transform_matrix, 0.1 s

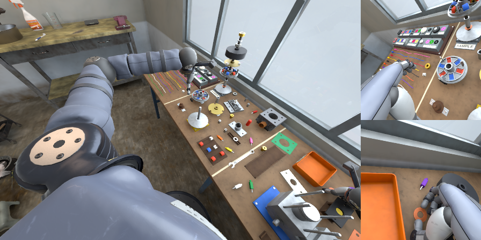R 559 -453 776, 22 11 -97, 48 -88 0, 15, tips 18 25 107, 18 65 108, 6 44 74, -10 40 66, -22 39 60. L 600 331 975, 0 0 -100, -87 -50 0, 96, tips 15 31 112, 21 -124 112, 4 -125 114, -13 -124 110, -29 -119 90. Base. Head 35 52. Camera 111 44 1384, 50 36 -79, 58 -81 0
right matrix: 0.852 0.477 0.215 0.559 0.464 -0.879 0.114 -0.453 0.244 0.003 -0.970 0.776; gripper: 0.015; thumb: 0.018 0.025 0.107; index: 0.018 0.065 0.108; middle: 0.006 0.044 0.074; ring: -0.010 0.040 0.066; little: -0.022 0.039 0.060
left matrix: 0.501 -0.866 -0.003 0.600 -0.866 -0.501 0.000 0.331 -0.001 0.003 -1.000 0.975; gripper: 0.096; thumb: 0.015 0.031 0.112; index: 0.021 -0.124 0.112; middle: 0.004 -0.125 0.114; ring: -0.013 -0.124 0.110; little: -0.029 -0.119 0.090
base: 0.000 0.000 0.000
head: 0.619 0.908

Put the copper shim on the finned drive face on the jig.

right matrix: 0.852 0.478 0.215 0.559 0.464 -0.879 0.113 -0.454 0.243 0.003 -0.970 0.774; gripper: 0.000; thumb: 0.017 0.028 0.105; index: 0.018 0.060 0.106; middle: 0.006 0.044 0.071; ring: -0.010 0.040 0.063; little: -0.021 0.039 0.057
left matrix: 0.501 -0.866 -0.004 0.601 -0.866 -0.501 0.000 0.330 -0.002 0.003 -1.000 0.974; little: -0.029 -0.120 0.089
